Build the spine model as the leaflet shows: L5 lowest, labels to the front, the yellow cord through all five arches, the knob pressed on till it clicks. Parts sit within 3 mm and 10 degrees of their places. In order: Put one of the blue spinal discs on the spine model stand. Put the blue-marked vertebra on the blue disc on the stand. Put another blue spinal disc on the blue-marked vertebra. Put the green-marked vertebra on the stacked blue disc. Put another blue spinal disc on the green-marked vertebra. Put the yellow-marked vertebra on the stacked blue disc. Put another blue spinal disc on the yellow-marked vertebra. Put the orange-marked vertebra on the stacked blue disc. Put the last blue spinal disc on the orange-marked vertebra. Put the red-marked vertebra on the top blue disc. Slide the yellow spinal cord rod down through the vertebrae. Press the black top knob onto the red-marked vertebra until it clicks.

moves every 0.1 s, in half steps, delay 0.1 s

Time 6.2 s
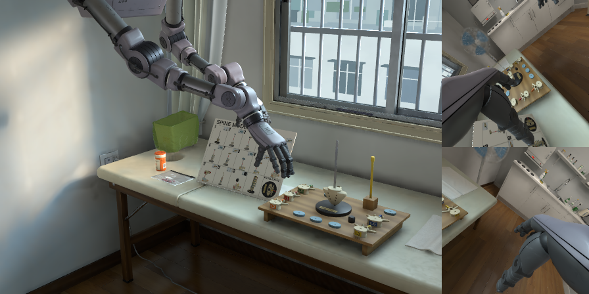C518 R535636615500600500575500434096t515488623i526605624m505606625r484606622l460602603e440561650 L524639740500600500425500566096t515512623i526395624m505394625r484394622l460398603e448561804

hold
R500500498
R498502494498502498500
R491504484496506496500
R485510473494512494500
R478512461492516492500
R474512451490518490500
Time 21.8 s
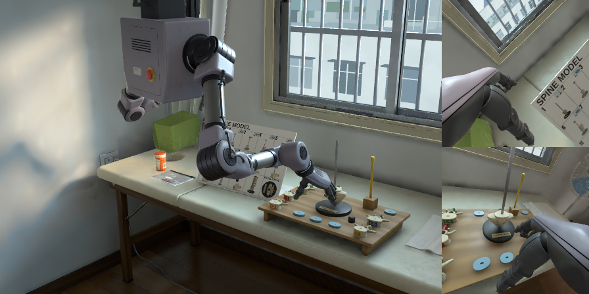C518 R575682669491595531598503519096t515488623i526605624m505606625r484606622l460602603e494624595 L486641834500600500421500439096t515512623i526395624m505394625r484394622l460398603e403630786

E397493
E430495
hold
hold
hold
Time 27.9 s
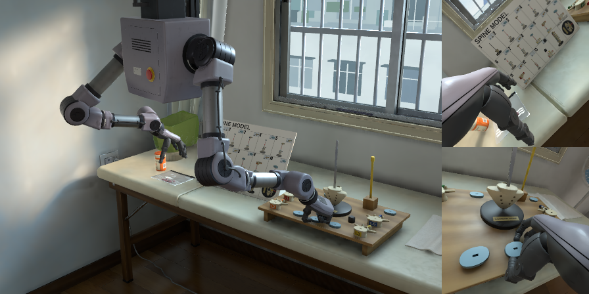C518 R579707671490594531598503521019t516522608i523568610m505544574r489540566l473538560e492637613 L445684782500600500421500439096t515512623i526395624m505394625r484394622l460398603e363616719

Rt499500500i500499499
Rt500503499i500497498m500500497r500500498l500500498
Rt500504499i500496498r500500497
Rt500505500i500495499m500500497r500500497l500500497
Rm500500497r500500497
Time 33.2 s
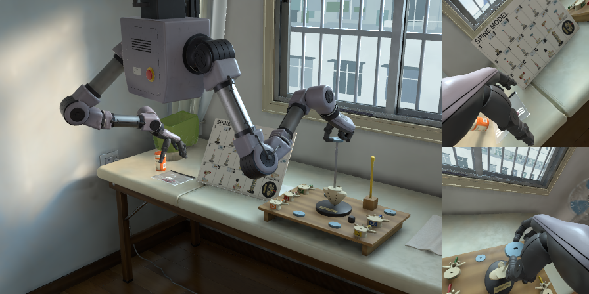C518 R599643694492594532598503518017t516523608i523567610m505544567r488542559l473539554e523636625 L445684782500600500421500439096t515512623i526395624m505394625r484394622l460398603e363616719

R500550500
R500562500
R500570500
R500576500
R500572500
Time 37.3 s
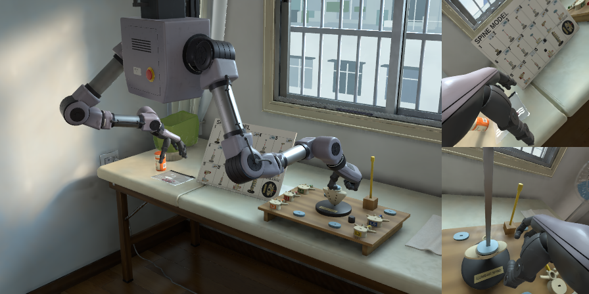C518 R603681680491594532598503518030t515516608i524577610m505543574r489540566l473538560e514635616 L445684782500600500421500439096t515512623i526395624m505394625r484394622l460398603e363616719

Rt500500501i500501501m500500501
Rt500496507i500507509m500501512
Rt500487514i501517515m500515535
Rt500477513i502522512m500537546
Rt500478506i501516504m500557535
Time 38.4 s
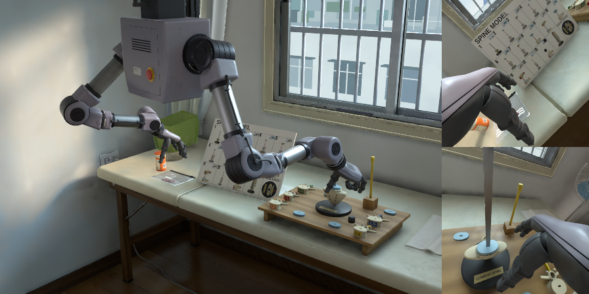C518 R603681680491594532598503518096t515488623i526605624m505606626r489540566l473538560e514635616 L445684782500600500421500439096t515512623i526395624m505394625r484394622l460398603e363616719

R513506485500508500500t500509501i499490501m500495499
R524512474500516500500t500511501i499488501m500492500
R530512468500524498500t500511500i499490500m500490500
R530510468498530498500t500507500i500495500m500490501
R530508470498534498500t500505500i500496500m500490500
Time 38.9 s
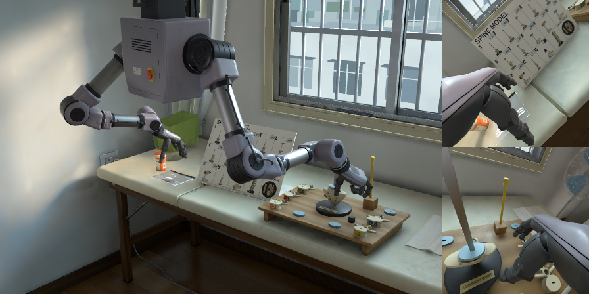C518 R610683674497595532600503501074t515503624i524590625m505594625r489540566l473538560e515635616 L445684782500600500421500439096t515512623i526395624m505394625r484394622l460398603e363616719

R528506472500536498500t500504500i500496500m500495500
R526508472500536498500m500495500
R526510472498536498500t500510500i500497500r500500499l500500499
R524510474498536498500t500501500i500499500m500499500r500499500l500499500
R524512476498534498500m500499500
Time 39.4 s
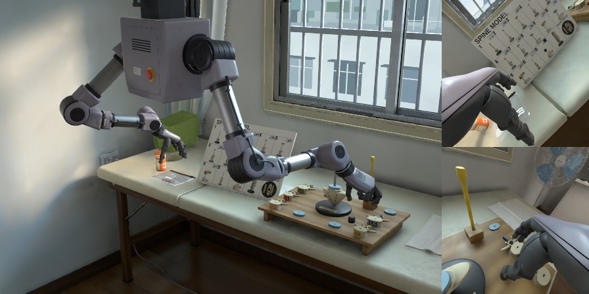C518 R617685666509595531595501468060t515511624i524586625m505587625r489540566l473538559e516637621 L445684782500600500421500439096t515512623i526395624m505394625r484394622l460398603e363616719

R524516476498532498500i500501500
R522518478498530498500
R517522481498524500500
R515524485498518500500
R511520489500510500500
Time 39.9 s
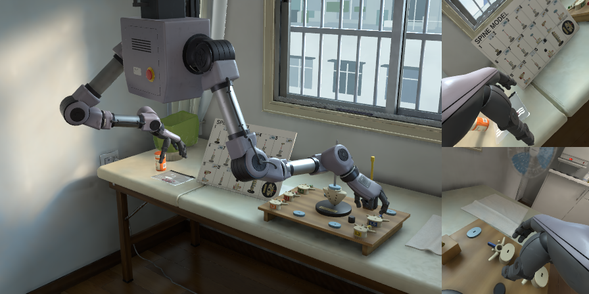C518 R623690660517595526584500446063t515508624i524586625m505586625r489540566l473537560e519638627 L445684782500600500421500439096t515512623i526395624m505394625r484394622l460398603e363616719

R506516494
R502510496
hold
hold
hold
hold
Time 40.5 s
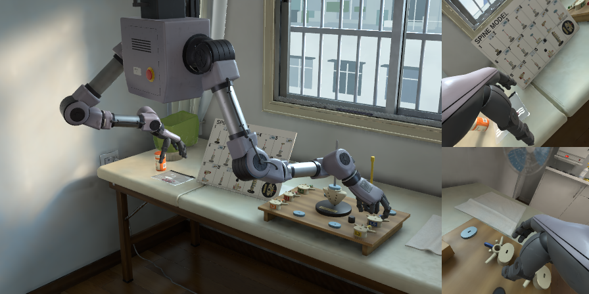C518 R624693659517595526583500444063t515508624i524586625m505586625r489540566l473537560e519638628 L445684782500600500421500439096t515512623i526395624m505394625r484394622l460398603e363616719

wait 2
R508506503500504498500
R517512509498506498500
R515520511498508500500
R509528507500508500500
R504530502
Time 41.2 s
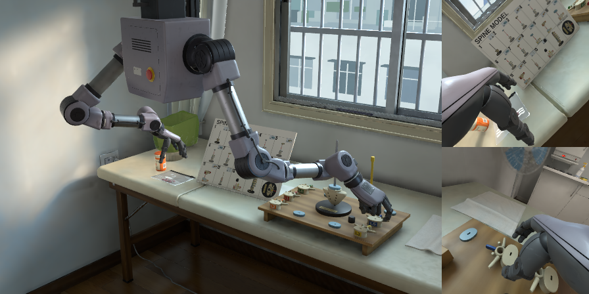C518 R627696661519595525580500440063t515508624i524586625m505586625r489540566l473537560e521639633 L445684782500600500421500439096t515512623i526395624m505394625r484394622l460398603e363616719

R500526500
R500520500
R500512500
R500506500
hold
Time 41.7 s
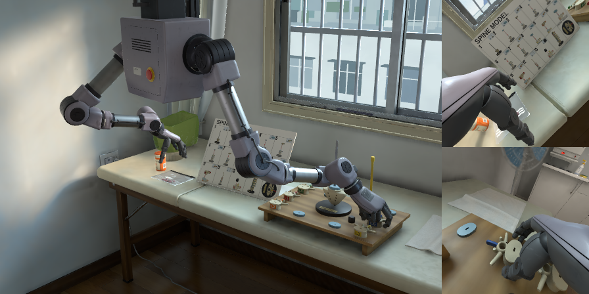C518 R627702661519595525580500440063t515508624i524586625m505586625r489540566l473537560e522640637 L445684782500600500421500439096t515512623i526395624m505394625r484394622l460398603e363616719

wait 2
Rt500504500i500497500m500496500
Rt500505500i500495500m500495500
Rt500505500m500495500
Rt500505500i500495500m500495500
Rt500504500i500495500m500495500
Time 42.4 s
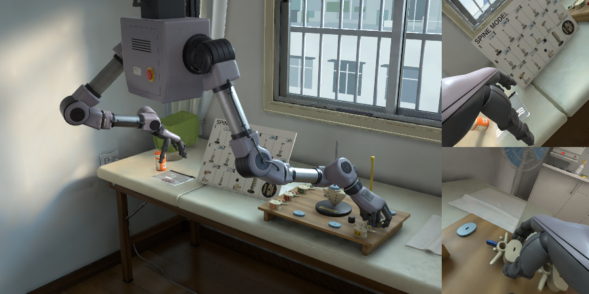C518 R627702661519595525580500440052t515513624i524581625m505580625r489540566l473537560e522640637 L445684782500600500421500439096t515512623i526395624m505394625r484394622l460398603e363616719

Rt500504500i500495500m500495500
Rt500504500i500495500m500495500
Rt500499500i500495500m500500499
Rt500501500i500499500m500499500
Rt500507499i500499499m500497499r500501499l500500499
Rt501512498i500497499m500495499r500500497l500500497
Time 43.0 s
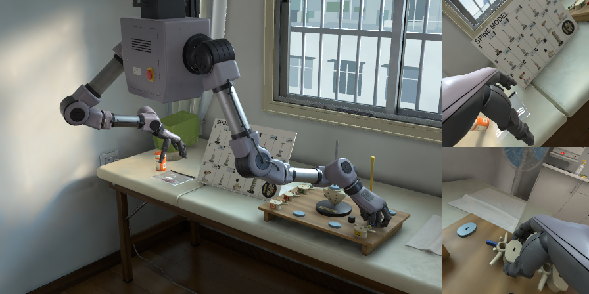C518 R627702661519595525580500440046t515515624i523576625m505576625r489540566l473537559e522640637 L445684782500600500421500439096t515512623i526395624m505394625r484394622l460398603e363616719

hold
Ri500495500m500494499r500500497l500500497
Rr500500497l500500498
Rt500509499r500500497l500500498
Rr500500497l500500498
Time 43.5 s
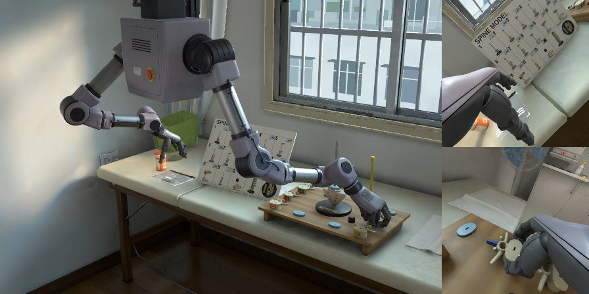C518 R627702661519595525580499440044t515516624i523576626m505576625r489540561l473537555e522640637 L445684782500600500421500439096t515512623i526395624m505394625r484394622l460398603e363616719

hold
R500494500t501510499r500501497l500501498
R498484500
R492468503
R484454503r500501499l500501499
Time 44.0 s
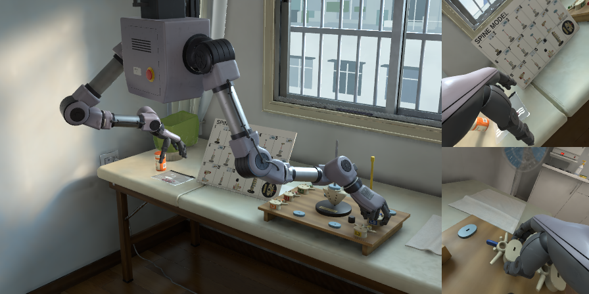C518 R627699661519595525580500440044t515516624i523576626m505575625r488541557l473538553e522640636 L445684782500600500421500439096t515512623i526395624m505394625r484394622l460398603e363616719

R473440508500502500500
R459428513
R447420516500504502500r500502499l500501499
R439414517
R437410519500504502500
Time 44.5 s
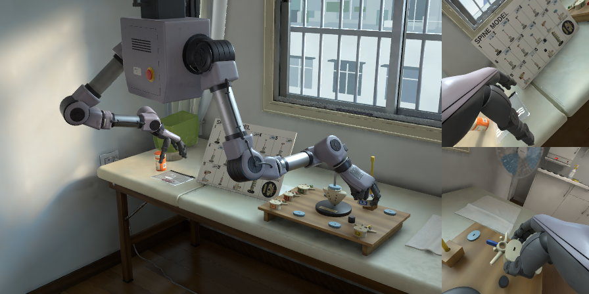C518 R614678664520595524578499437044t515516624i523576626m505575625r488543556l472540551e513640628 L445684782500600500421500439096t515512623i526395624m505394625r484394622l460398603e363616719

R439412521
R440410523500502500500
R440410525500504500500
R440412527
R440412529500502502500
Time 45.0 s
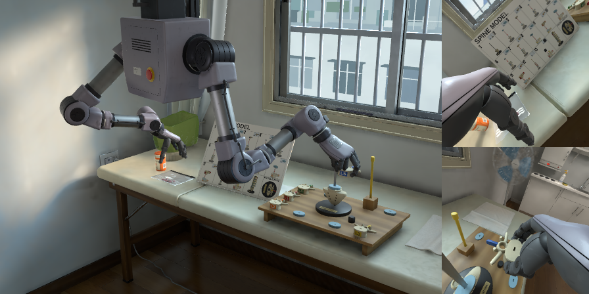C518 R598654670521595523576499435044t515516624i523576626m505575625r488543556l472540551e507643633 L445684782500600500421500439096t515512623i526395624m505394625r484394622l460398603e363616719

R442416529500502502500
R446424528
R452438526500502500500
R460450521
R471468516
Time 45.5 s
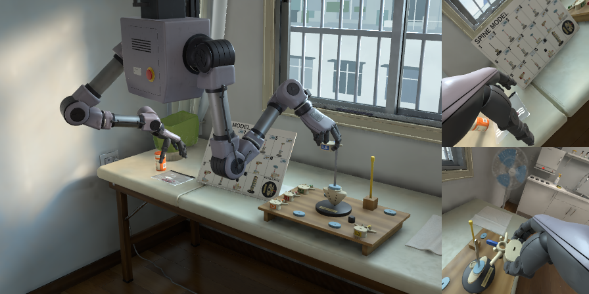C518 R584636677522595523575499434044t515516624i523576626m505575625r488543556l472540551e501646656 L445684782500600500421500439096t515512623i526395624m505394625r484394622l460398603e364616719

R481478510
R488488505
hold
hold
hold
